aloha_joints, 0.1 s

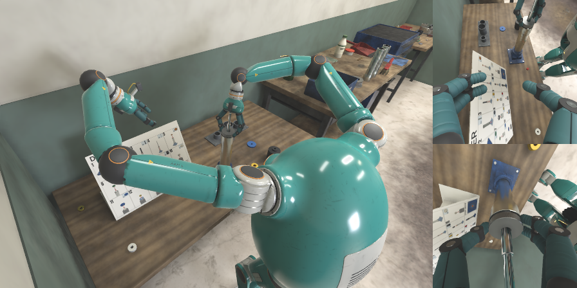R joints 124 37 -95 86 -48 70 31, 426 61 301, -19 24 -95, -82 -57 2, 49, tips 0 -33 145, 12 33 146, -12 34 147. L joints 91 88 -59 70 -44 96 -162, 495 368 409, 4 -64 -77, -100 -8 1, 57, tips 0 37 136, 12 -37 137, -12 -37 137. Torso joints 463. Base. Camera -243 507 921, 65 -38 -66, -47 -88 5
[1.586, 1.532, -1.038, 1.213, -0.762, 1.683, -2.834, 0.45, 0.000, 0.037, 0.136, 0.012, -0.037, 0.137, -0.012, -0.037, 0.137, 2.170, 0.653, -1.656, 1.505, -0.833, 1.213, 0.532, 0.39, 0.000, -0.033, 0.145, 0.012, 0.033, 0.146, -0.012, 0.034, 0.147, 0.463, 0.000, 0.000, 0.000]

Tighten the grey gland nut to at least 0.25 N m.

[1.585, 1.534, -1.038, 1.214, -0.762, 1.683, -2.834, 0.45, 0.000, 0.037, 0.136, 0.012, -0.037, 0.137, -0.012, -0.037, 0.137, 2.270, 0.713, -1.766, 1.662, -0.858, 1.009, 1.055, 0.27, 0.000, -0.008, 0.137, 0.012, 0.012, 0.141, -0.012, 0.013, 0.141, 0.463, 0.000, 0.000, 0.000]
